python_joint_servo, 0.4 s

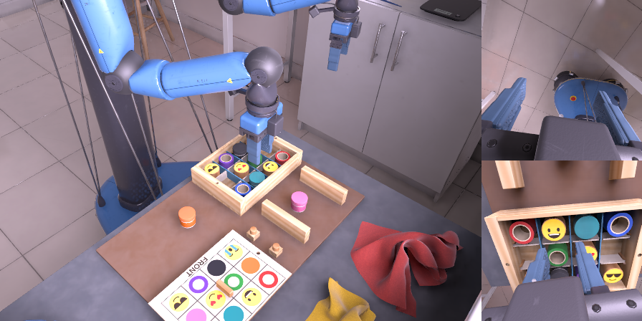R joints -9 1 108 0 -109 19, 434 -161 840, 0 0 -100, -19 -98 0, 38. L joints 12 10 100 0 -110 -12, 480 300 855, 0 0 -100, 0 -100 0, 94. Torso joints 693. Base. Camera 702 -821 1490, -31 65 -69, 90 43 0
right.servo_j([-0.151, 0.024, 1.877, 0.004, -1.901, 0.339])
right.gripper.move(0.038)
left.servo_j([0.208, 0.171, 1.746, 0.000, -1.916, -0.208])
left.gripper.move(0.094)
torso.move(0.693)
base.move(0.000, 0.000, 0.000)

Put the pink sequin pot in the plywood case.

right.servo_j([-0.016, 0.292, 1.525, -0.001, -1.819, 0.041])
right.gripper.move(0.044)
